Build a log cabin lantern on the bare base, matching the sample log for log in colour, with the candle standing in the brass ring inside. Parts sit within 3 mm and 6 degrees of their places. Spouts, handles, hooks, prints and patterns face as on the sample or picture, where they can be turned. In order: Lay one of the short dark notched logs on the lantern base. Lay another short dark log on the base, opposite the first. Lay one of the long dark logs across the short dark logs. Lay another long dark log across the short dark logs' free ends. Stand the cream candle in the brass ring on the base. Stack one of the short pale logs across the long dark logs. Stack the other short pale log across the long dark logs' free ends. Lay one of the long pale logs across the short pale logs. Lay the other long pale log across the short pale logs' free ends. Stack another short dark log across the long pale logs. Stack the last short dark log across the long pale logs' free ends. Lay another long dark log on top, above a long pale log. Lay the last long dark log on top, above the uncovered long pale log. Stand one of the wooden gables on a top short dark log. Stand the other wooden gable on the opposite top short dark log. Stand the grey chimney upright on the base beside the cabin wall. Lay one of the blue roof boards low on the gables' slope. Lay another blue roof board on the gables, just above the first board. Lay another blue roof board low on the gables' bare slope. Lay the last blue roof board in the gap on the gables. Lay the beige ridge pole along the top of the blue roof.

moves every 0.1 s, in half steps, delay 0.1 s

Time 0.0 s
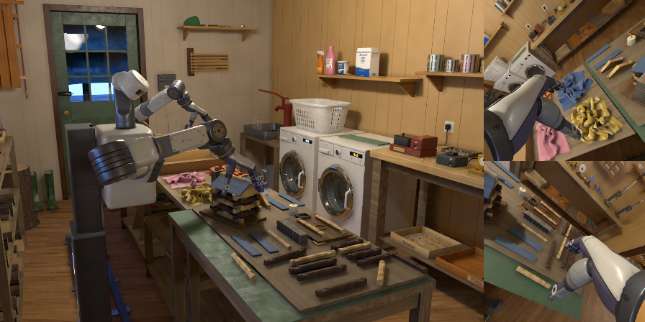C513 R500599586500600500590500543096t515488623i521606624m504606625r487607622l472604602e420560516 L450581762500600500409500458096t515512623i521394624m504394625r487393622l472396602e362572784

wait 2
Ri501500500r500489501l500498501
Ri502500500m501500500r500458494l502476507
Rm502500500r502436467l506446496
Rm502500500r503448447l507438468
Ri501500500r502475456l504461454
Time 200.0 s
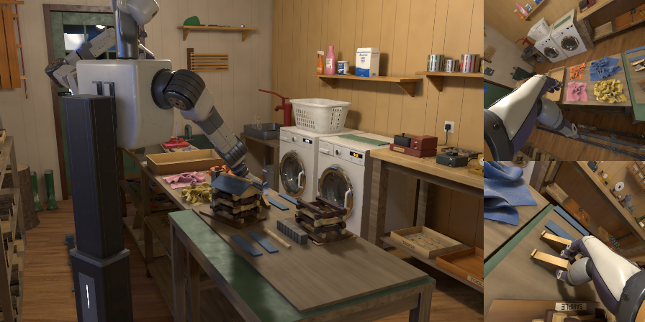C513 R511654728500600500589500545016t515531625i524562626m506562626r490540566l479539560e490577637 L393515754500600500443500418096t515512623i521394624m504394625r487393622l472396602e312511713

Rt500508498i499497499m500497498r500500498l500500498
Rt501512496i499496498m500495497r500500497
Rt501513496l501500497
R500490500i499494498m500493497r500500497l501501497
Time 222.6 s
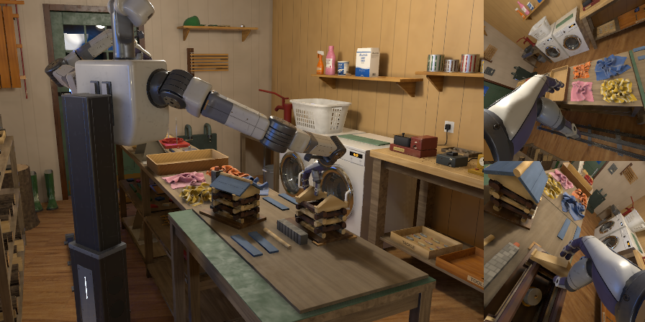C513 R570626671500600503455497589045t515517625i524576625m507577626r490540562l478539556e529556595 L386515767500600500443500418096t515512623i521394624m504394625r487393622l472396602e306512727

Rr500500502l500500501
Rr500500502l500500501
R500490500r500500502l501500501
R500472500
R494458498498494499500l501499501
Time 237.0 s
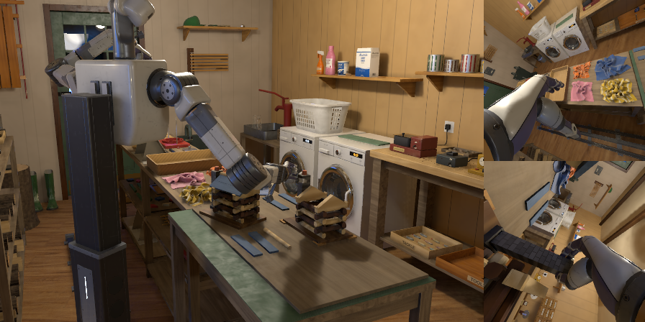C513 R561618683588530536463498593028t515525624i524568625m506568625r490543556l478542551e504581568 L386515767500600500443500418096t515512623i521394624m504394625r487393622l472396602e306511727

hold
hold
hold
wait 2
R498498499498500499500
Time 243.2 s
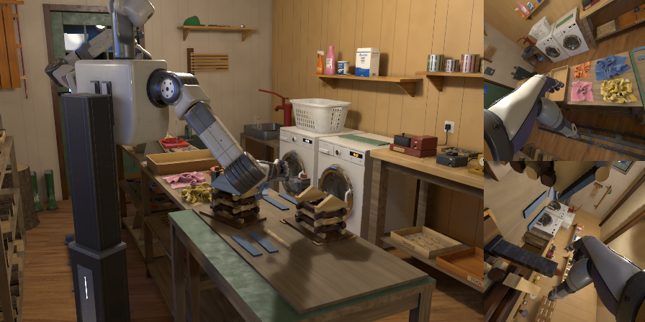C513 R551615679588530536463499593069t515488623i515601625m506544574r490540566l479540559e502579561 L386515767500600500443500418096t515512623i521394624m504394625r487393622l472396602e306511727

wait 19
R495504495501504502500t500514501i500492500
R489508487504510509500t500517499i500489500
R479514478506516516500t500515498
R473520470507520521500t500510492i500490490e469514483
R468522466508522523500t501512484i501488482e462516481
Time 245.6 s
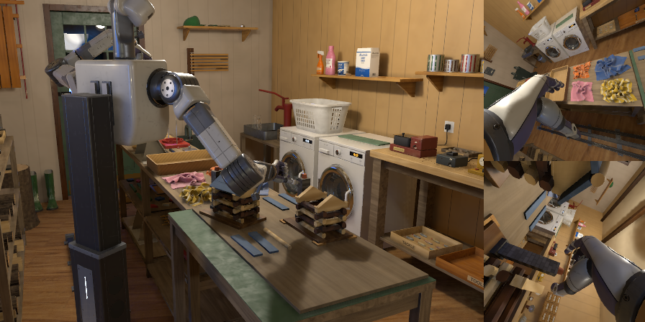C513 R549617676589535531469494595048t515504623i515591625m506544574r490540566l479540559e500581560 L386515767500600500443500418096t515512623i521394624m504394625r487393622l472396602e306511727

R466524464510526525500i501489484e455520481
R467526462511526526500t500504491i500498492e451522482
R467526462510526525500t499501499i499500500
R468526460510526525500t500507499i500494498m500500498r500500498l500500499
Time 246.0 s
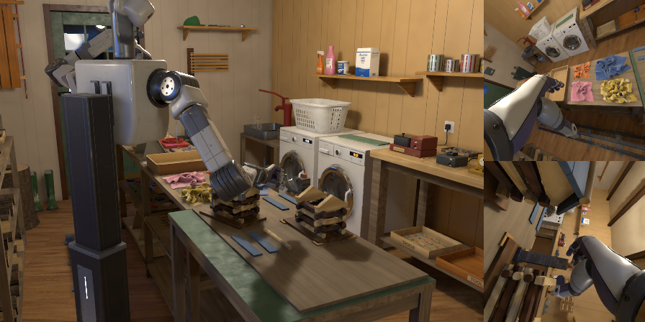C513 R542622669585549519487484598030t516515608i516578608m506544574r490540566l479540559e491584556 L386515767500600500443500418096t515512623i521394624m504394625r487393622l472396602e306512727

R465526461509528527500t500503499i500497499m500500499r500500499l500499500
R467526462509526527500t501507498i501494498m500500498r500500497l500500498
R468526460509526527500t501498499i500502500m500500501r500500501l500500501
R469526460510526525500t500497500l500500501
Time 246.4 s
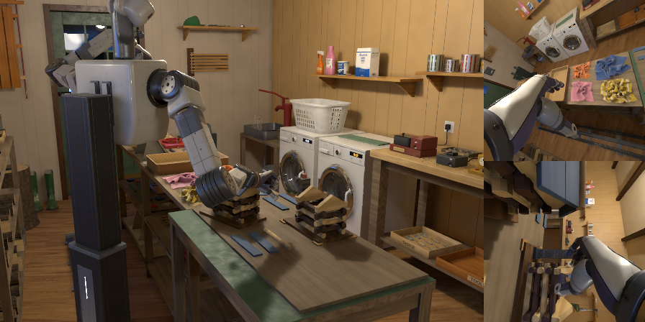C513 R535628660577564507510477597024t516520607i516574608m506544573r490540565l479539559e480588553 L386515767500600500443500418096t515512623i521394624m504394625r487393622l472396602e306512727

R468526460510528525500t500496500
R469524462510526525500
R469526460509526527500i500501500
R469526460509526527500
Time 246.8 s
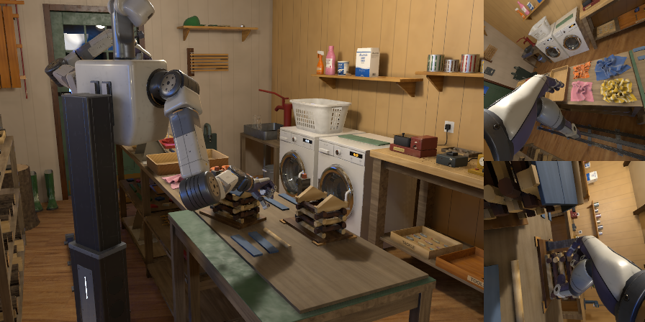C513 R528634651564577499533474591028t516517607i516576608m506544574r490540566l479539559e469590550 L386515767500600500443500418096t515512623i521394624m504394625r487393622l472396602e306512727

R468526458511526526500
R470526458510526525500e458496486
R470528458509526527500e462494487
R469526460509526527500e462494487
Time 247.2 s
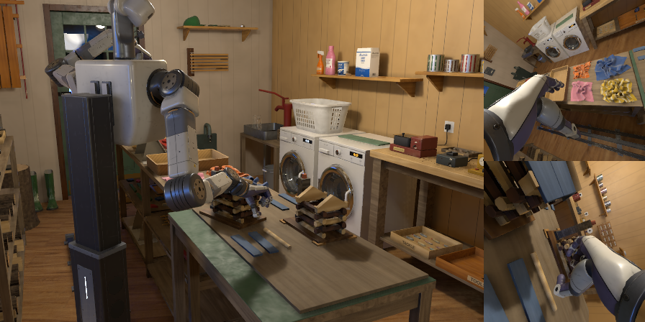C513 R521640642547588494554476581028t516517607i516577608m506544574r490540566l479539559e460589547 L386515767500600500443500418096t515512623i521394624m504394625r487393622l472396602e306512727

R470528458510526525500e460492487
R470528458510526525500
R470528458509526527500
R468530458509526527500
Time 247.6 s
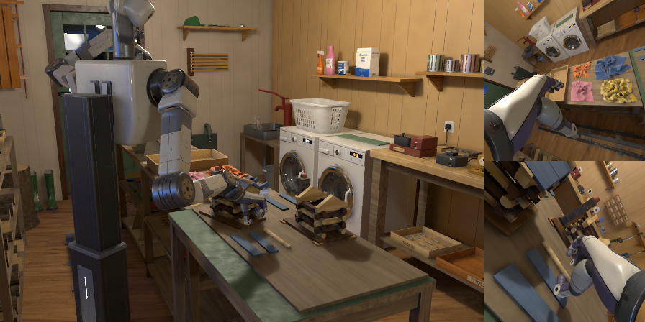C513 R514646634529596494571483568028t516517607i516577608m506544574r490540566l479539559e452588544 L386515767500600500443500418096t515512623i521394624m504394625r487393622l472396602e306511727

R470530458510526525500
R471532461510524525500
R475534464508522523500
R482536474506516516500
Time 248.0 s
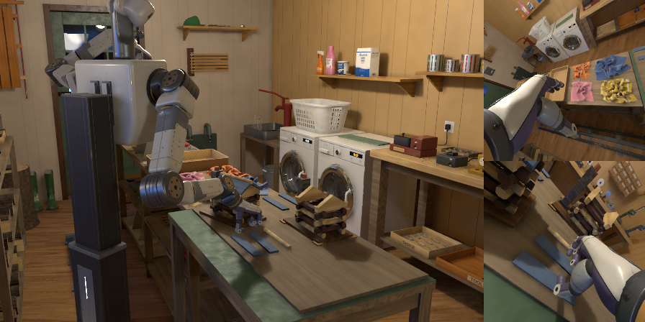C513 R507652626509600497585494553028t516517607i516577608m506544574r490540566l479539559e445585542 L386515767500600500443500418096t515512623i521394624m504394625r487393622l472396602e306511727

R490532485504510509500
R495520495
R499508498
hold
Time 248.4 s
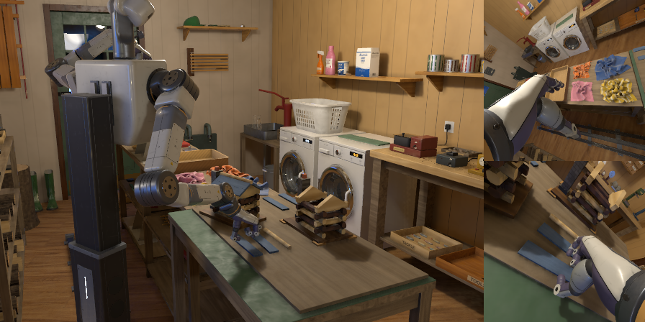C513 R504659622500600500589500545028t516517607i516577608m506544574r490540566l479539559e441585542 L386515767500600500443500418096t515512623i521394624m504394625r487393622l472396602e306511727

hold
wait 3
R498514499499500502500
R494526498
R494530498
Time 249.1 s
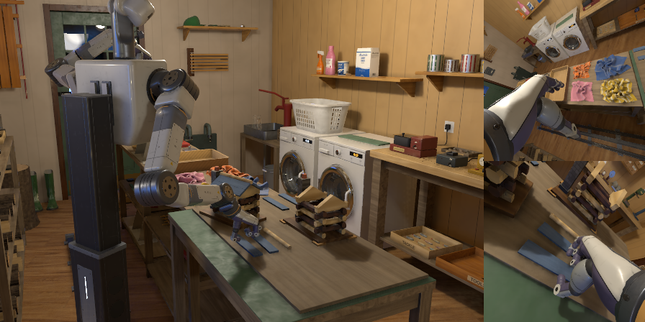C513 R504660621500600500589500545028t516517607i516577608m506544574r490540566l479539559e441585542 L386515767500600500443500418096t515512623i521394624m504394625r487393622l472396602e306511727

R498524499
R500518500
R500512500
R500506500
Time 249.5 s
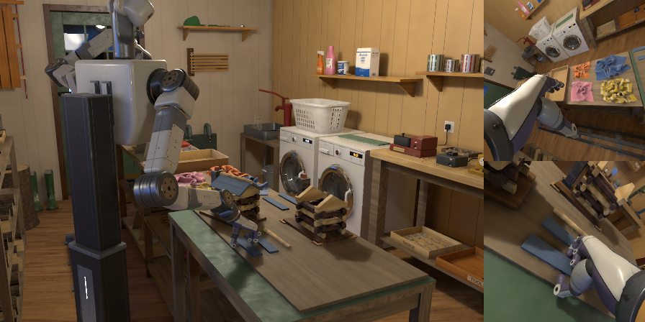C513 R503665621500600500589500545028t516517607i516577608m506544574r490540566l479539559e441586544 L386515767500600500443500418096t515512623i521394624m504394625r487393622l472396602e306511727

hold
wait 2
Rt500505500i500495501
hold
hold
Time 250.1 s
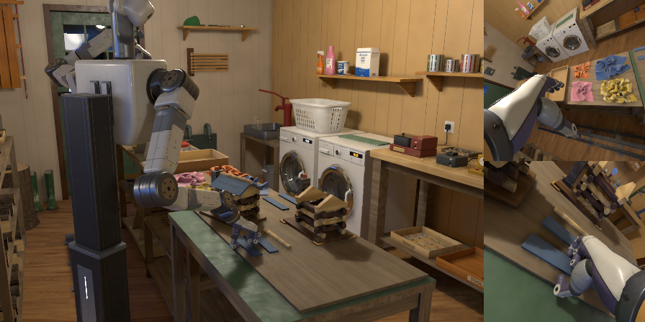C513 R503665621500600500589500545027t516517607i516576607m506544574r490540566l479539559e441587544 L386515767500600500443500418096t515512623i521394624m504394625r487393622l472396602e306511727

Rt501503500i501495500
Ri501495500
Ri501495500
Rt500497500i500499500
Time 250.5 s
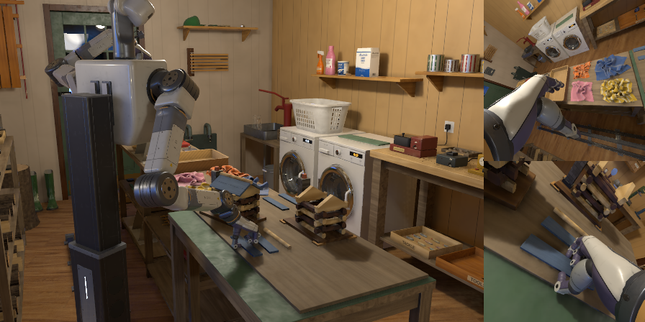C513 R503665621500600500589500545020t517523607i517572608m506544574r490540566l479539559e441587544 L386515767500600500443500418096t515512623i521394624m504394625r487393622l472396602e306511727

Rt499500499i500498499m500500499r500500499l500500499
Rt500503498i501496498m500500497r500500497l501500497
Rt500506498i501493498
R498492499m500500497r500500497e506496493
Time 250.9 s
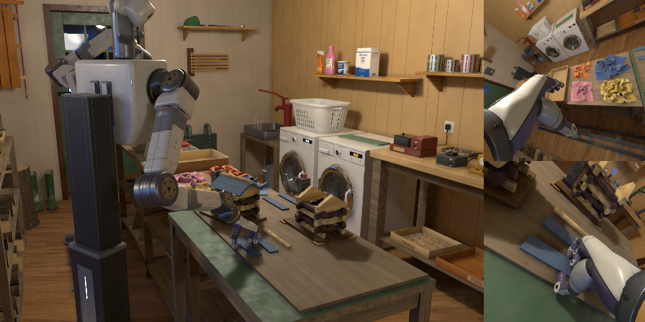C513 R503666621500600500589500545020t516522606i517570607m506544573r490540565l479539558e440587544 L386515767500600500443500418096t515512623i521394624m504394625r487393622l472396602e306511727

R500472500i501493499m500500497r500500497l501500498e508490486
R502444501t501505499m500500497l500500498e508484477
R502418499m500500497r500500497l500500498e508478471
R500400500t500505499m500500497r500500497l500500498e510474470
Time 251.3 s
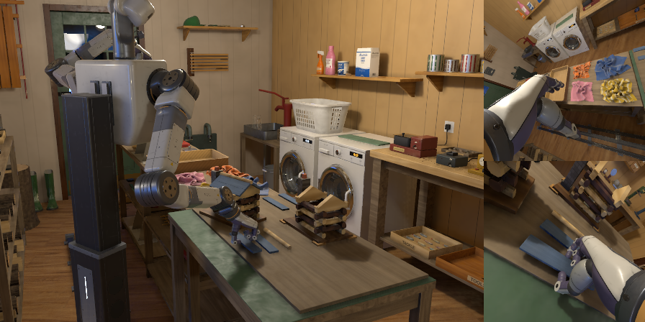C513 R503660621500600500589500545019t517523606i517569608m506544569r490540562l479539555e442585542 L386515767500600500443500418096t515512623i521394624m504394625r487393622l472396602e306511727

R500392500e514472471
R502386501m500500497r500501497l500501498e522474473
R504388501e529480477
R522392502499500502500e552488485
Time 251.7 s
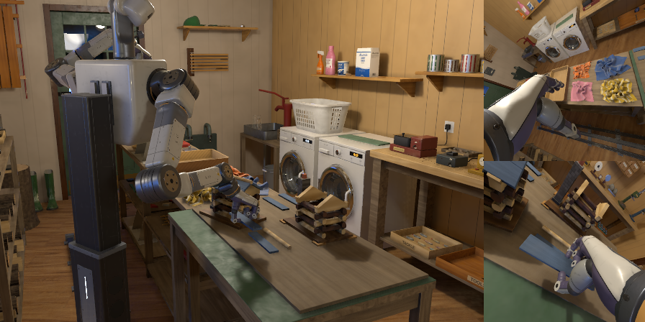C513 R503638621500600500589500545019t517523607i517569608m506544566r491540559l479539553e444579536 L386515767500600500443500418096t515512623i521394624m504394625r487393622l472396602e306511727

R548404499496500505500m500501498r499501499l500501499
R577428499495500509500
R599458501495502511500
R614482500495502511500r500501499l500501499
